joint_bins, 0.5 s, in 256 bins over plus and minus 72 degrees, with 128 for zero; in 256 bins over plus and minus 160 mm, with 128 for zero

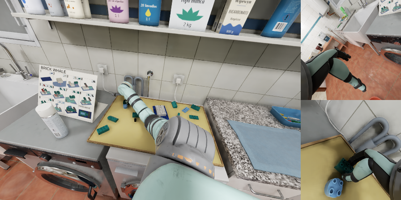R joints 26 39 24 68 28 -91 69, 474 -644 878, 0 0 -100, 39 -92 0, 30, tips 13 16 105, 20 58 106, 5 58 106. L joints 76 55 -53 107 90 -105 97, 541 148 1095, 0 0 -100, -100 0 0, 81, tips 13 10 103, 18 -89 104, 3 -90 105. Torso joints 290. Base. Head -66 36. Camera 71 -81 1431, 28 -74 -61, -91 -41 7

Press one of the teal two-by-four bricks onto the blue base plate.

108 130 143 162 159 114 101 38 129 139 125 127 123 126 128 125 126 128 128 128 128 128 128 128 255 128 128 128 128 128 128 128 128 128 128 128 128 128 128 128
